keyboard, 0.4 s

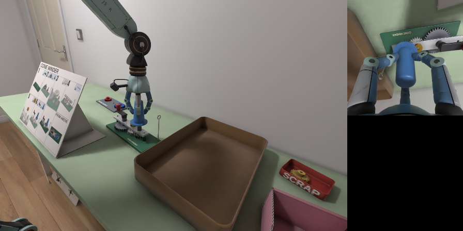R -120 268 574, 0 100 0, -17 0 99, 33, tips 0 -24 146, 21 13 146, -22 13 147. Base. Camera 403, 3 43 90, 100 -8 0

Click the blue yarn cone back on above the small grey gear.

> d1 f16 w1 i1 l1 x15
